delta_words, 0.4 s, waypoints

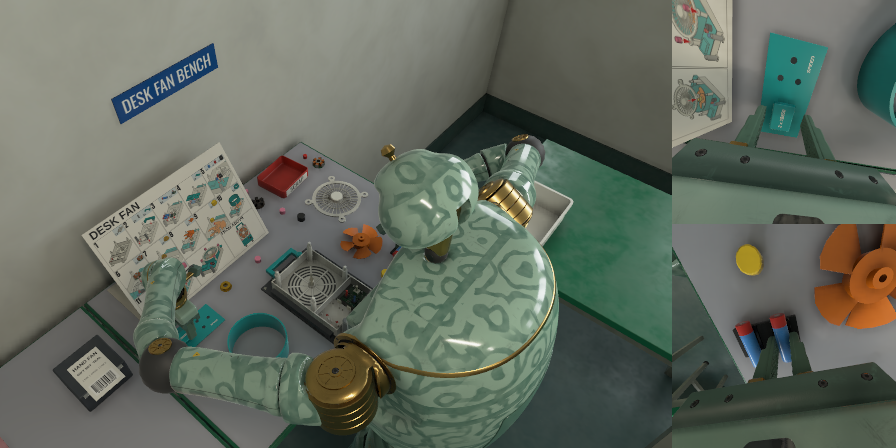R 186 1206 960, 0 100 -1, -76 1 64, 17. L -372 1182 688, 0 100 -1, 76 0 -65, 50. Base. Camera 1231, 0 76 65, 100 0 0

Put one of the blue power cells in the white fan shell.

R left 7 up 27 near 7 tipaway 0 close 8 L right 0 B500500500
